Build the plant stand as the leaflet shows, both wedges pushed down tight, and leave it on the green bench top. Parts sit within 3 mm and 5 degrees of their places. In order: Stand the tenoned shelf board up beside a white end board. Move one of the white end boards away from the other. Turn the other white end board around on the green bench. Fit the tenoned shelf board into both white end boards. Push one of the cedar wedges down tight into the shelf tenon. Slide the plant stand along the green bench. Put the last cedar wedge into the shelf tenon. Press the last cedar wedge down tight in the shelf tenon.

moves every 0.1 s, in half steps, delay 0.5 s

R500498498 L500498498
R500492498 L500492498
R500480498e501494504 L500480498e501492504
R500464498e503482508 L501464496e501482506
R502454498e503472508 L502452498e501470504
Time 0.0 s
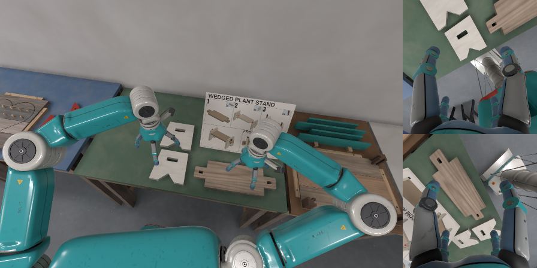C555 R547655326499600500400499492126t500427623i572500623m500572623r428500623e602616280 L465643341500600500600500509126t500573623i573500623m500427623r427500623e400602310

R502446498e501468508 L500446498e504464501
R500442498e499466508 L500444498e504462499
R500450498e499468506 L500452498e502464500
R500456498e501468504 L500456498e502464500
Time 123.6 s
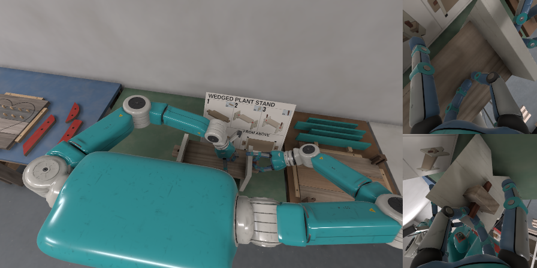C555 R564681344419557513482497402005t500490622i575500622m500509623r424500622e621616274 L537684348538592494591462485003t500512623i591500613m500495619r404500608e446626365

Lm500459510
R499492498 Lm500458510
R499492492 Lm500458510
R497492493 Lm500457510
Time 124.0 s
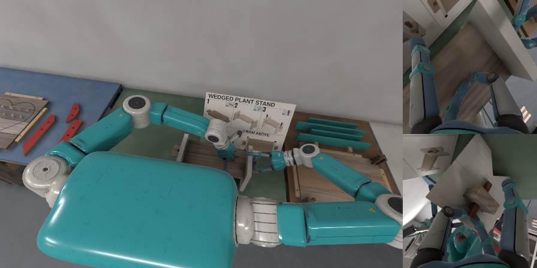C555 R564682344419557513482497402005t500490622i575500622m500509623r424500622e621616274 L537684348538592494591462485004t500512623i591500613m500494619r404500608e447626365

R498492494
R501492502 Lm500456509
R501492508 Lm500455509
Lm500455509
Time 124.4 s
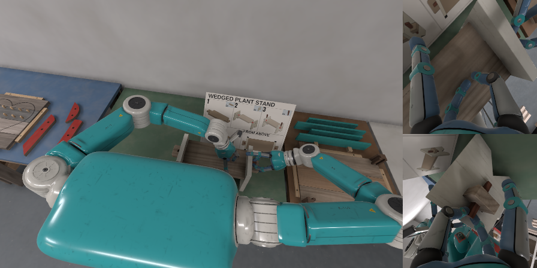C555 R564681343419557513482498402005t500490622i575500622m500508623r424500622e621615274 L538684348538592494591462485005t500512623i591500613m500493620r404500608e447626365

Lm500455509
R500492500 Lm500454509
R500492494
R499492492 Lm500454508
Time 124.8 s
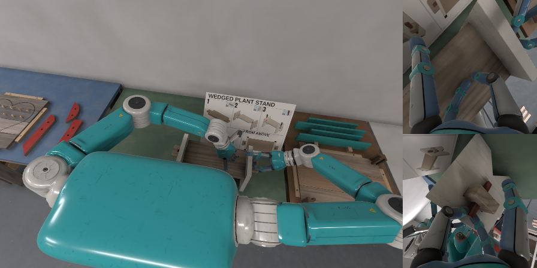C555 R564681344418556513482497402005t500490622i575500622m500509623r424500622e621616275 L538683348538592494591462485006t500512623i591500613m500493620r404500608e447626365

Lm500453508
R499492498
R501492502
hold
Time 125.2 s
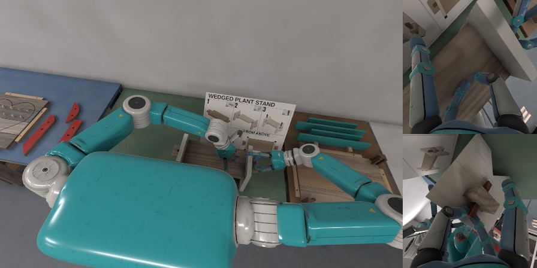C555 R564681344419557513482497402005t500490622i575500622m500509623r424500622e621616274 L538683348538592494591462485007t500512623i591500613m500492620r404500608e447626365

R501492502
hold
hold
Rt500512493m500482488 L496522500
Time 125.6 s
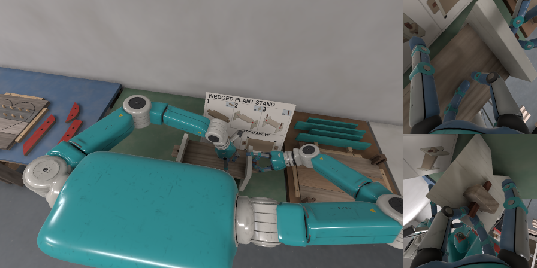C555 R564681343419557513482497402005t500490622i575500622m500508623r424500622e621615274 L538683348538592494591462485008t500512623i591500613m500491620r404500608e447626365

Rt500499500m500499500 L496516500
Rt500498500m500501500 L496512500m500454508
Rt500497500m500502499 L496510500
Rt500496500m500502499
Rt500494500i506500497m500507499r494500497
Rt500496501i512500494m500508500r488500493 Lm500458507
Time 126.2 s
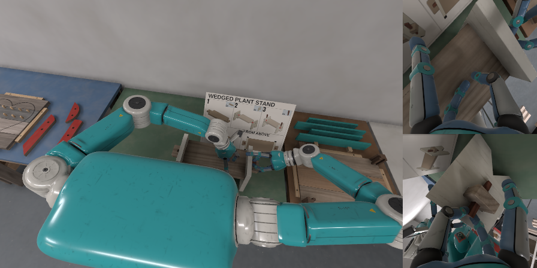C555 R564681343419556513482497402005t500490622i575500622m500509623r424500622e621616274 L538683348538592494591462484008t500512623i591500613m500491620r404500608e447626365

Ri514500491m500506500r486500491 Lm500459507
Rt500499500i514500491r487500491 Lm500460507
R504498498t500499500i508500493r490500493
R527490493498502501500i508500494r493500495 Lm500461507
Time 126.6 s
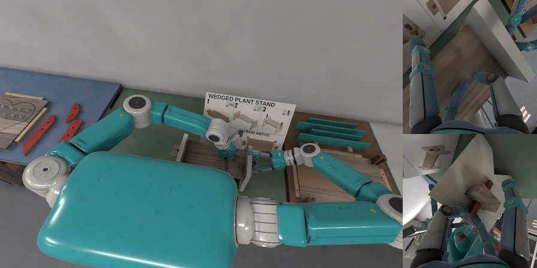C555 R564680344418556513482498402012t500486622i575500622m500512623r424500622e621615274 L538683348538592494591461484011t500512623i591500613m500488622r404500608e447625365

R550482490497504503500r496500497
R546486490494514511500i505500495 Lm500462507
R527494491492522516500i502500498r499500499
R514500492489526520500 Lm500463507
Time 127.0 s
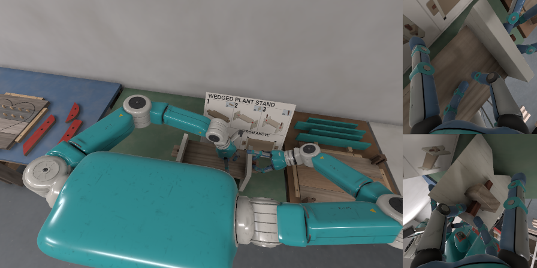C555 R564680344418556513482497402023t500482623i588500615m500519623r411500614e621615274 L538682348538592494591461484012t500512623i591500613m500487622r404500608e447625365

R508502494489528520500
R505504496489528520500 Lm500464508
R505502496489526520500
R505502496489526520500 Lm500465508
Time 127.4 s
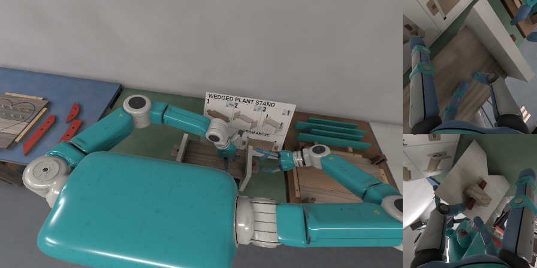C555 R572678342417554516478494403024t500481623i595500610m500519623r404500609e620611272 L538682348538592494591461484012t500512623i591500613m500487622r404500608e447625365

R505504496489526520500
R504504494489528520500
R504504494489528520500
R505502496489526520500
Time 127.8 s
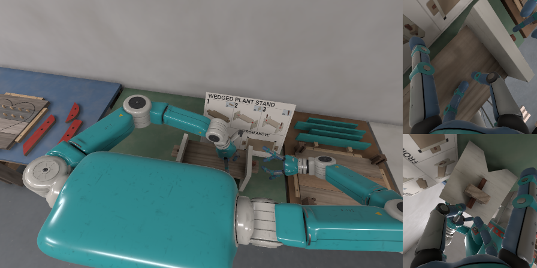C555 R574679341414542531458480411024t500481623i596500609m500519623r405500610e619609269 L538682348538592494591461484011t500512623i591500613m500488622r404500608e447625365

R505502496489526520500
R505504496489528520500
R504504494489528520500
R505502496488526518500
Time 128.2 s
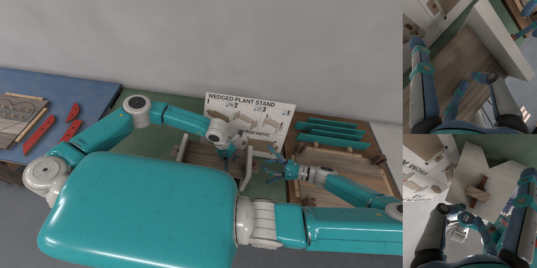C555 R575680340417533545445466423024t500481623i596500609m500519623r405500610e619608267 L538682348538592494591461484011t500512623i591500613m500488622r404500608e447625365

R505502496488526518500
R505504496489526520500
R505506496489528520500
R506506498490526519500
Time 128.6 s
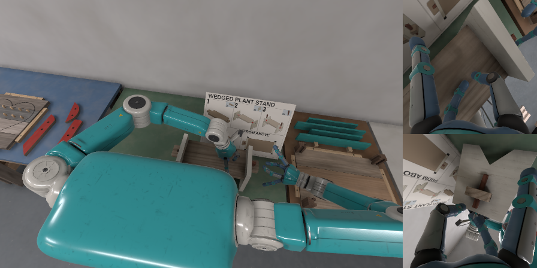C555 R576681339422526557438453437024t500481623i596500609m500519623r405500610e619608266 L538682348538592494591461484011t500512623i591500613m500488622r404500608e447625365

R506508500490526519500
R508512503490524519500 Lm500465507
R509516505490524517500
R509518507490524517500
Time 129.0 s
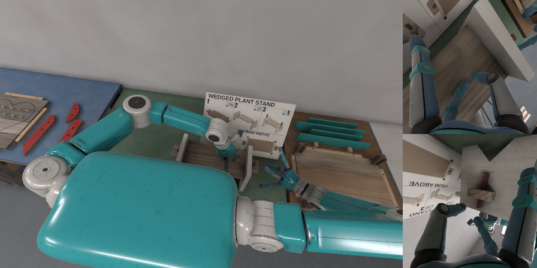C555 R578682338431521570435439454024t500481623i596500609m500519623r405500610e619607265 L538682348538592494591461484011t500512623i591500613m500488622r404500608e447625365

R510520509488524518500
R512520508488524518500
R512518508490526517500
R510518509490526517500
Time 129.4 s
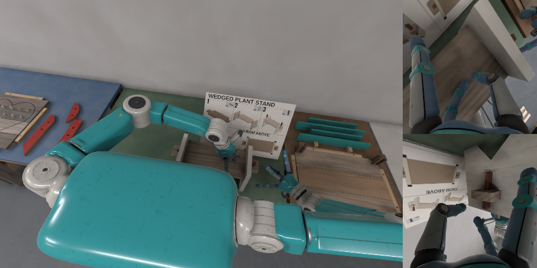C555 R579684338443517580438427471024t500481623i596500609m500519623r405500610e619610264 L538682348538592494591461484011t500512623i591500613m500488622r404500608e447625365

R510518509490524517500
R510518509490524517500
R510520509490524517500
R510520509490524517500
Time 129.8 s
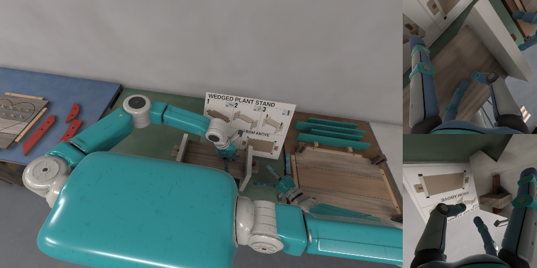C555 R582689340458518589445417491024t500481623i596500609m500519623r405500610e620616262 L538682348538592494591461484010t500512623i591500613m500488622r404500608e447625365

R510518509490524517500
R509516507492522516500
R509514505493520514500
R506508504495512509500 Lm500465508
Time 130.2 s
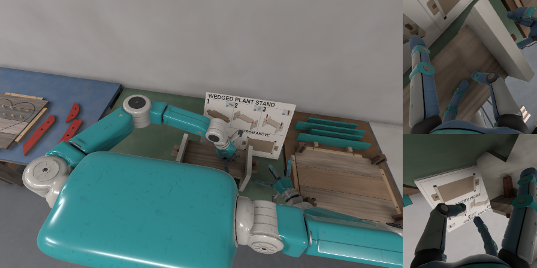C555 R585693342473520594457410506024t500481623i596500609m500519623r405500610e620621260 L538682348538592494591461484010t500512623i591500613m500488622r404500608e447625365

hold
hold
L496514500
hold
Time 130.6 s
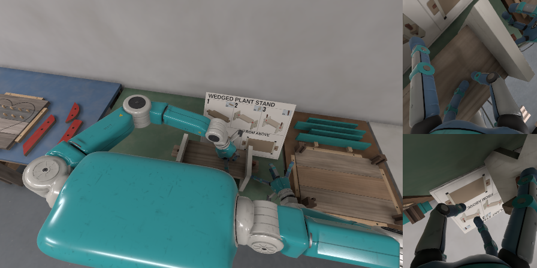C555 R587698344486524596470406519024t500481623i596500609m500519623r405500610e619626259 L538683348538592494591461484010t500512623i591500613m500488622r404500608e447625365

hold
hold
hold
R499498503 Lm500464507
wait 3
R493500509
R488504518500498500500
